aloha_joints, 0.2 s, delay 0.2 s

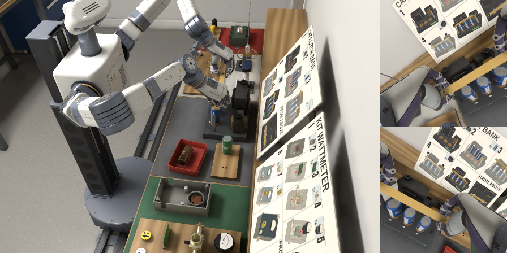R joints 127 36 -112 113 82 -61 84, 538 -68 163, 1 17 -99, 100 2 1, 15, tips 15 29 124, 24 59 126, 6 59 125, -10 43 56, -22 42 51. L joints 132 39 -117 115 83 -65 79, 534 121 163, 1 -6 -100, -100 -2 -1, 16, tips 15 -29 124, 23 -60 125, 7 -60 125, -10 -43 56, -22 -42 51. Torso joints 547. Base. Camera 673 -1024 986, -18 70 -69, 98 19 -7
[2.301, 0.683, -2.036, 2.010, 1.447, -1.137, 1.387, 0.17, 0.015, -0.029, 0.124, 0.023, -0.060, 0.125, 0.007, -0.060, 0.125, -0.010, -0.043, 0.056, -0.022, -0.042, 0.051, 2.222, 0.620, -1.955, 1.974, 1.431, -1.070, 1.460, 0.16, 0.015, 0.029, 0.124, 0.024, 0.059, 0.126, 0.006, 0.059, 0.125, -0.010, 0.043, 0.056, -0.022, 0.042, 0.051, 0.547, 0.000, 0.000, 0.000]

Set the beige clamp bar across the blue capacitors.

[2.289, 0.694, -2.037, 2.052, 1.419, -1.125, 1.408, 0.01, 0.016, -0.037, 0.122, 0.023, -0.055, 0.124, 0.006, -0.056, 0.123, -0.010, -0.043, 0.056, -0.022, -0.042, 0.051, 2.224, 0.636, -1.969, 2.034, 1.393, -1.081, 1.526, 0.00, 0.016, 0.042, 0.121, 0.022, 0.052, 0.123, 0.006, 0.054, 0.123, -0.010, 0.043, 0.055, -0.021, 0.041, 0.051, 0.547, 0.000, 0.000, 0.000]
